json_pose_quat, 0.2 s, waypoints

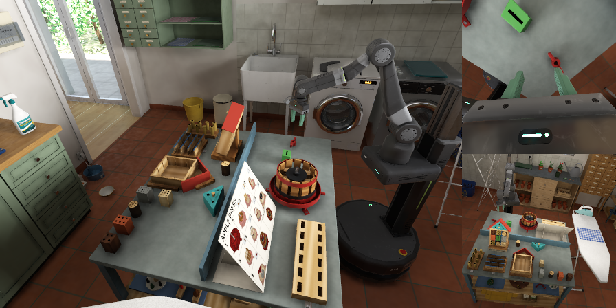R 558 -204 217, 1 2 -100, 44 -90 -1, 56. Base. Camera 1013 1095 979, -4 -81 -59, -100 8 -4
{"arm": {"position": [0.558, -0.204, 0.217], "rotation": [0.007, -0.974, -0.228, -0.006], "gripper": 0.056}, "base": [0.000, 0.000, 0.000]}

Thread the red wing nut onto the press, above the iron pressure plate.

{"arm": {"position": [0.545, -0.258, 0.206], "rotation": [0.003, -0.912, -0.410, -0.004]}}
